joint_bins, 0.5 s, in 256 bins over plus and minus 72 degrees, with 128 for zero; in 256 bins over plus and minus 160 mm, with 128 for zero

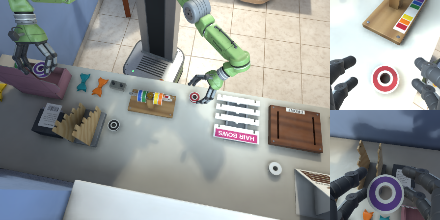R joints -5 21 69 42 48 -112 113, 714 -88 363, 62 26 -74, 39 -92 1, 51, tips 19 -34 147, 18 34 147, -18 35 147, -18 -34 147. L joints 58 -11 76 26 85 -125 33, 432 445 67, 45 -50 -74, -74 -67 0, 87, tips 18 52 147, 18 -51 147, -18 -51 146, -18 52 146. Torso joints 685. Base. Camera 917 472 1013, -34 -13 -93, -39 92 1

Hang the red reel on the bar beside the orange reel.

128 128 128 128 128 128 128 105 128 128 128 128 128 128 128 128 128 128 128 128 126 129 120 130 123 136 122 121 128 119 128 128 138 128 128 137 128 128 118 128 128 128 128 128
